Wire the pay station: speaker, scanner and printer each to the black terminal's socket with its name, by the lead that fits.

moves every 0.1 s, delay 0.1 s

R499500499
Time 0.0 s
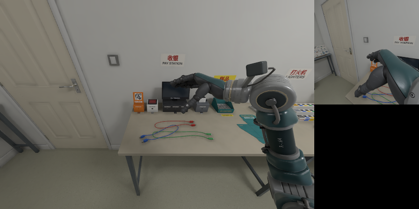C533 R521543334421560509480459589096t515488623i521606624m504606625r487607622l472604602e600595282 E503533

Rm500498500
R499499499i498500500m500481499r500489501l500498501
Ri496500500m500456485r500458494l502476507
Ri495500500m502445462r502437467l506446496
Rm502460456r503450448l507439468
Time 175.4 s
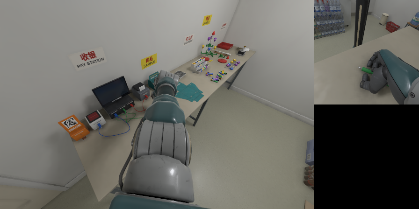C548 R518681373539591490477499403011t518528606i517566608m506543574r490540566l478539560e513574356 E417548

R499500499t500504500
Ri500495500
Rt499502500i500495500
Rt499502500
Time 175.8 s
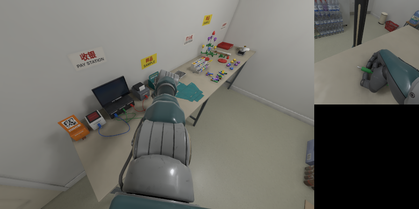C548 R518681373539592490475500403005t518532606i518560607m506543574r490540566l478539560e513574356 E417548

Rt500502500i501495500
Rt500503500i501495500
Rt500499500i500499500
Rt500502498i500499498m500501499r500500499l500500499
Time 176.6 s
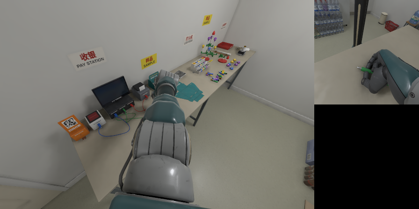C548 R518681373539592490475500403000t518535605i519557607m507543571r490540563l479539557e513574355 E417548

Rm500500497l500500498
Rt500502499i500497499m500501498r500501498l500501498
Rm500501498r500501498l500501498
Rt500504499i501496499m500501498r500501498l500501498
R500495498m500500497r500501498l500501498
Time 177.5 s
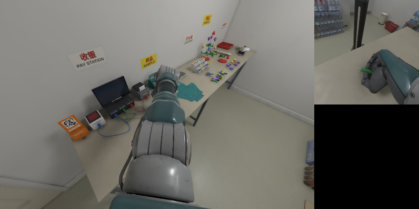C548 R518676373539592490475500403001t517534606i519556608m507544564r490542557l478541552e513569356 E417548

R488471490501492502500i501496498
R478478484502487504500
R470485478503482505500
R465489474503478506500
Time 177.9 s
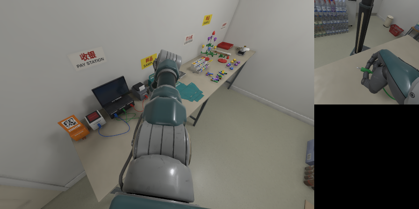C548 R511665368536593498489502401001t518535606i519556608m507544564r490542557l478541552e513553358 E417548

R461490472503476507500i500495497r499501500
R460491472504475508500t501506497r499501499
R460492472504475508500t501507497i501494497m500501499e501501500
R461493472504476507500t501508496i502493496e503507500
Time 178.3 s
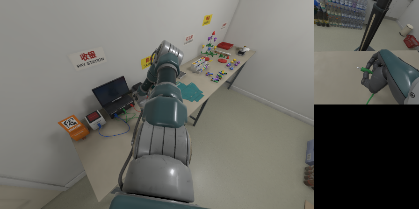C548 R494661358524596514524508403001t518535606i519556608m507544564r490543556l478541551e513546357 E417548

R460494473504476507500t501508496i502492496
R460495474504475508500t501509496i501491495
R460496475504475508500
R460498475504475507500t501508496i501492496
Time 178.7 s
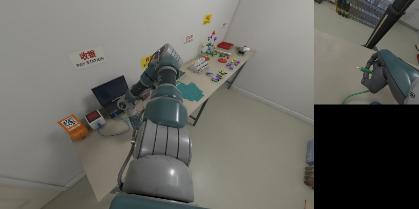C548 R477658347506596526556518419001t518535606i519556608m507545563r490543556l478541551e513549358 E417548

R459498476504475507500t501507497i501493497l500501499
R458500477504475507500t501506497i501494497
R458501478504475508500t501504498i501496498
R457502478505475508500l501499500
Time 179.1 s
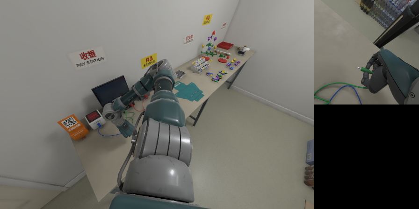C548 R458658338486594530579529446001t518535606i519556608m507545563r490543556l478542551e509564358 E417548

R457503479505475508500t500504498l501499501e478535491
R457504479505475507500t500505498i501495497
R456505481505475507500
R456507482504475507500t501506497i501494497
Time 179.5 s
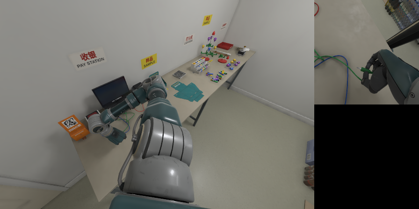C548 R438661330465590527589540480001t518535606i519556608m507545563r490543556l478541551e500581354 E417548

R455507482504475508500t501505498i501496498
R455507483504475508500i501495497
R455508483505475508500t501507497i501494497
R454509484505475508500i501493496
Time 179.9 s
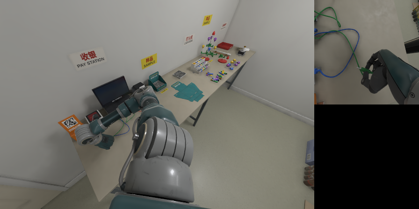C548 R418664323448584515585550515001t518535606i519556608m507545563r490543556l478541551e489592348 E417548

R454509484504476508500t501509496i501492496
R458509486504478507500i501491495
R465508489504481506500t501510495
R476505492502486504500
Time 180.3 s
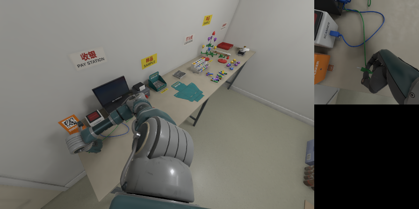C548 R399668317437578500569556545001t518535606i519556608m507545563r490543556l478541551e480598342 E417548

R486502495501492503500
R494501497501496502500t501508496i502492496l500500499
Rt501505498i501495497
R501499499500500500500t501504498i501496498
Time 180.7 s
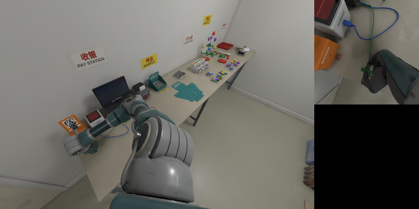C548 R393669315435575494562557554001t518535606i519556608m507545563r490543556l478541551e477600340 E417548

Rl501500501
hold
Rm500499501
R499500501
R496501505
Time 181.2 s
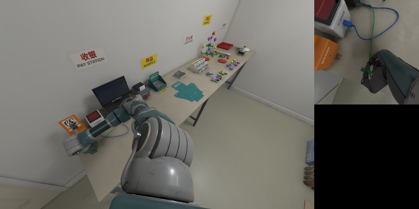C548 R393669315435576494562557554001t518535606i519556608m507545563r490543556l478541551e477600340 E417548

R490502511
R486503516
R483504520501499501500
R482505521
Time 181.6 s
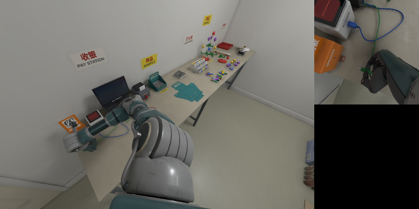C548 R389670319435576494562558553001t518535606i519556608m507544564r490543556l478541551e475599340 E417548

R483504521501499500500
R484503518
R489502513
R493501508
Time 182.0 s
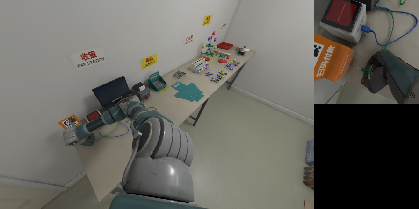C548 R381672328435576494561557555001t518535606i519556608m507544564r490543556l478541551e472599338 E417548

hold
R500499500500499501500
hold
R501499499
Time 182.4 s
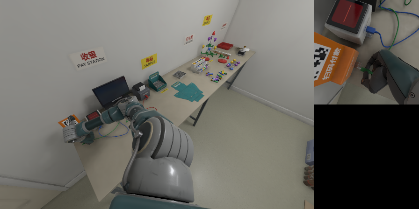C548 R379673331434575494561557555001t518535606i519556608m507544564r490543556l478541551e471599338 E417548

hold
hold
R499499501500501500500
R497499502
R496499503
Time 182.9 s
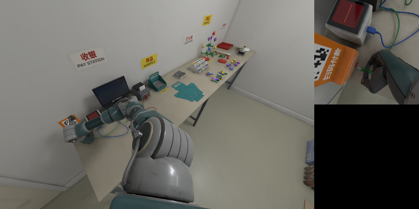C548 R378673331434575494561558555001t518535606i519556608m507544564r490543556l478541551e470599338 E417548

R497500503500501499500
R498499502
R498499501
R499499502
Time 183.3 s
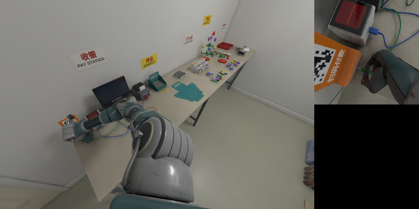C548 R377673333435576494562557554001t518535606i519556608m507544564r490543556l478541551e469599337 E417548

R499499502
R499498501
R499499500
R500500500
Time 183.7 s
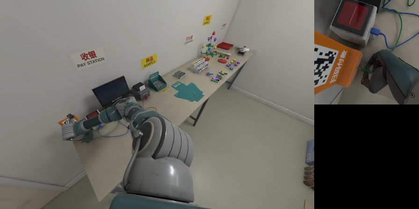C548 R376673334435576494562557554001t518535606i519556608m507544564r490543556l478541551e468599336 E417548

R500501500
hold
hold
R501496500
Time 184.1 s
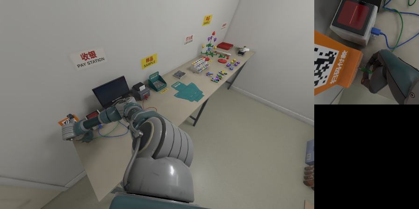C548 R376673334435576494562557554001t518535606i519556608m507544564r490543556l478541551e468599336 E417548

R501495500
hold
R500499500
R499500500
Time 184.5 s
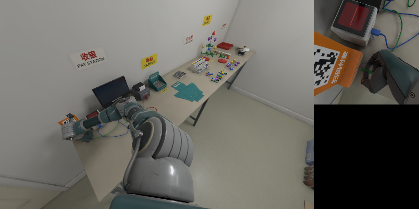C548 R376672334435576494562557554001t518535606i519556608m507544564r490543556l478541551e468599337 E417548

R499501500i500495497
Rt501506498i501494496m500501499
Rt501507497i501493496
Rt501508497
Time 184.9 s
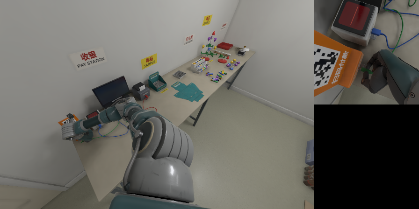C548 R375673334435576494562557554001t518535606i519556608m507545563r490543556l478541551e468599336 E417548

Rt501509496i502492495
Ri502491495
R499499501
R498499502
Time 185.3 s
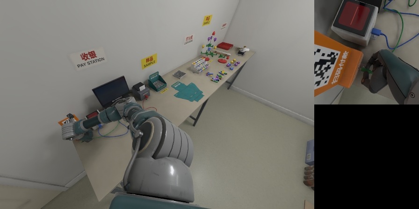C548 R375673335435576494562557554001t518535606i519556608m507545563r490543556l478541551e468599336 E417548

R497498503
R497498503t501507497i501493496
R498498503t500502499i500497499
Rt501499500i500501500
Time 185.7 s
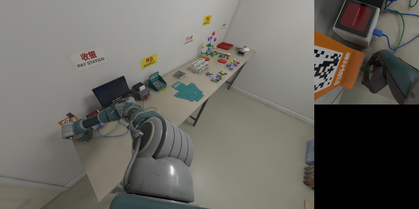C548 R375673336435576494562557554001t517535606i519556608m507545563r490543556l478541551e467599336 E417548

Rt501498500
Rt501498500i500502500
Rt500497500i500503500
Rt500495501i499507500m500499502r500499501l500499501
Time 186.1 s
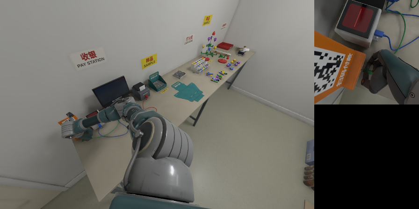C548 R374673336435576494562557554004t518533606i519558608m507545563r490543556l478541551e467599336 E417548

Rt500497500m500499505r500500503l500499504
Rt500499500m500500506r500499504l500499503
Rm500500506r501497505l501499506
R501500498m500500505r501497504
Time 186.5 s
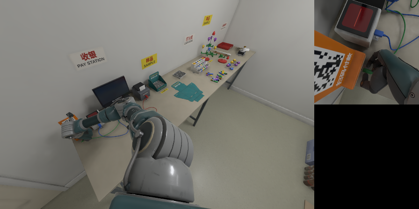C548 R374673336435576494562557554010t518530606i518564608m507545568r490542560l478540555e467599336 E417548

R502500497m500499505r500498504l501499504
R504500494500499501500
R508500491501499501500
R510500489501499501500r500501501
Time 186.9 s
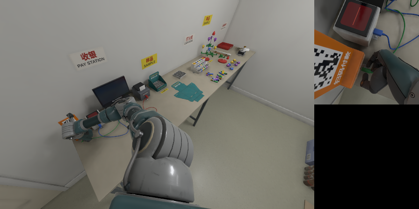C548 R375673335434575494561558555009t518530606i518564608m507544574r490539564l479539559e468599336 E417548

R508500491r500501501
R506500494500499500500r500501501
R503500496
Rr500500501
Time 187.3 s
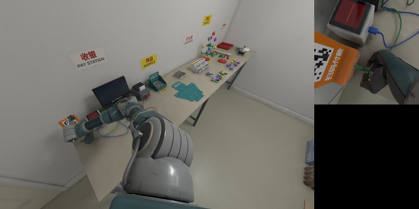C548 R378673332434575494560557556009t518530606i518564608m507544574r490540565l479539559e470599337 E417548

Rt500503500i500497500
Rt500505500i500495500
Ri500495500
Ri500494500
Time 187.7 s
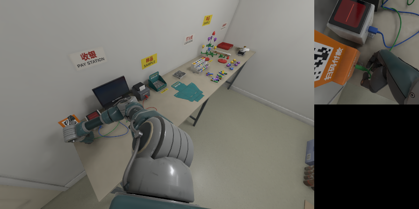C548 R378673332434575494560557556004t518533606i518561608m507544574r490540566l479539559e470599337 E417548

Ri501494500
Rt500501500i501494500
Rt500502500i501494499
Rt500503500i500500499
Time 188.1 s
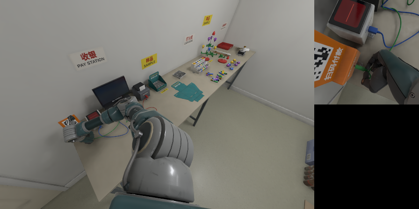C548 R378673332434575494560557556000t517535607i519555609m507544574r490540566l479539559e470599337 E417548

Rt500504500
Rt500504500
Rt500505499
Rt500505499
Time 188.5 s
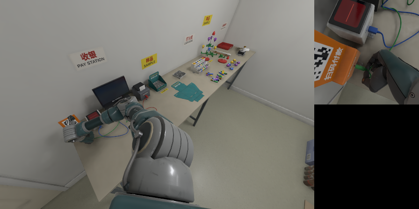C548 R378673332434575494560557556000t517537607i519557609m507544574r490540566l479539559e470599337 E417548

Rt501505499
Rt501501499i500497499
Rt501504497i501493497m500500498r500501498l500500499
Rt502508495i502490495m500500497r500500497l501500497
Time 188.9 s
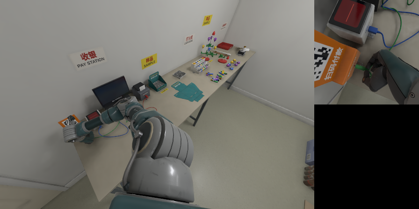C548 R378673332434575494560557556000t517539607i518557609m507544574r490540566l479539559e470599337 E417548

Rt502510494i502490494m500500497r500500497
R501499499m500500497r500500497l501501497
Rm500500497r500500497l501500497
Rm500500497r500500497l500500498
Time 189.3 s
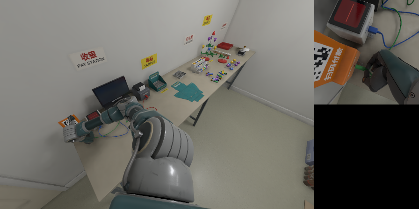C548 R378673332434575494560557556000t517539606i519555608m507544570r490540562l479539556e470599337 E417548

Rm500500497r500500497l500500498
Rm500500497r500501497l500500498
Rm500500497l500501498
hold
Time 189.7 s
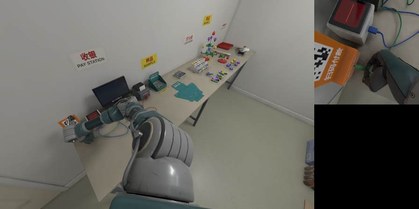C548 R378673332434575494560557556000t517539606i519555608m507544566r490540558l479539553e470599337 E417548

R501499500m500501497r499501498l500501499
hold
hold
R501499499r500502499l500501499
hold
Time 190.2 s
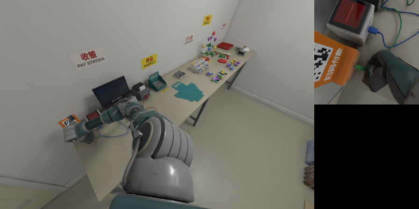C548 R378673332434575494560557556000t517540606i519555608m507545563r490542556l478541551e470599337 E417548

R500499500t503513492i503487492
R497498501t503515491i503486491
R496498502
R495498504
R495498507
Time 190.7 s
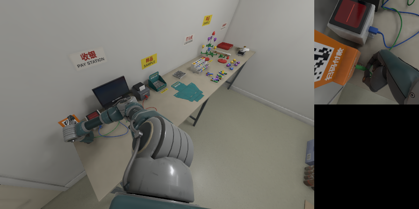C548 R377673332434575493560557556000t517540605i519555607m507545563r490543556l478542551e469599337 E417548

R495497508501500501500
R494496509
R494495510
R494494509
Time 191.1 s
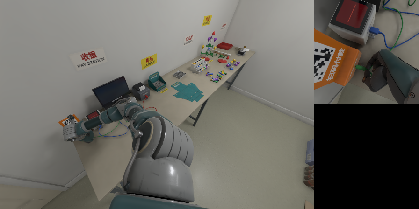C548 R376673334434575493560557556000t516540605i519555608m507545563r490543556l478542551e468599338 E417548

R494493507
R494494506
R494495506
R494496506
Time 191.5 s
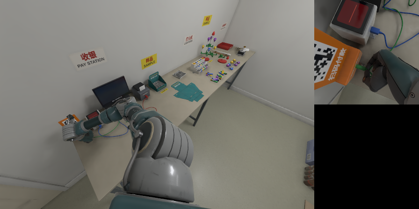C548 R376673333435575494560557556000t517540605i519556608m507545563r490543556l478542551e468599337 E417548

R494497507
R495497507
R496496508
hold
hold
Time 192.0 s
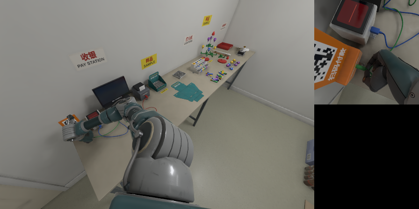C548 R376673334434575494560557556000t517540605i519556608m507545563r490543556l478542551e468599337 E417548

R497496506t503513493i503487492
R499497504t503512493
R501498502i503488493
R502498499t503511494
R504499497i502489494
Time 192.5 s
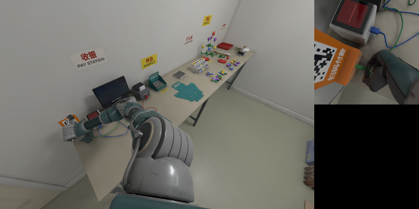C548 R376673333434575494560557556000t517540605i519555608m507545563r490543556l478542551e469599337 E417548

R505499496
Rt502511494
hold
R502498498
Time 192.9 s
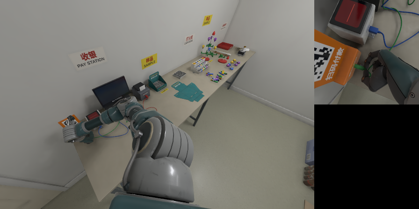C548 R378673332434575494560557556000t520539606i524555609m507545563r490543556l478542551e470599337 E417548

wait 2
R501498500
R500498501
R498498502
R498498503
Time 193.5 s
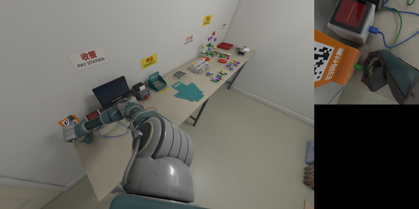C548 R377674332434575494560557556000t520539606i524555609m507545563r490543556l478542551e470599337 E417548

R498498502t499506496i497493495m500500502r500499502l500499501
R499498502t498496499i495503498m500499506r500499504l501498506
R500498501t498489500i495510499m500497509r500497507l501498505
R502499499t499488502i497512500m499499508r500498507
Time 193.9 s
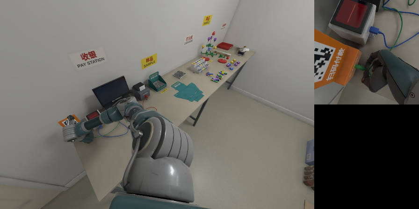C548 R377673333434575494560557556000t518537606i520557607m507544567r490542559l479540554e469599337 E417548

R504499497t499490502i497509501m499500506r500499505l500500502
R505497497t500497500i499503500r500500502
R510491498t500500499r500500502l500500502
R516484498
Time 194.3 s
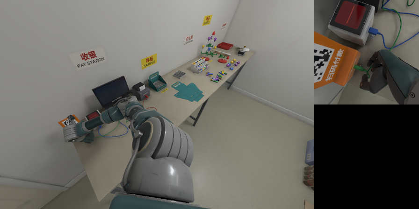C548 R378673332434575494560557556014t517526607i517567608m506543574r490540565l478539557e470599337 E417548

R522479496l500500502
R525475490t499497500i499503500
R530472483t499491501i499508500
R533469477t498490501i499509500
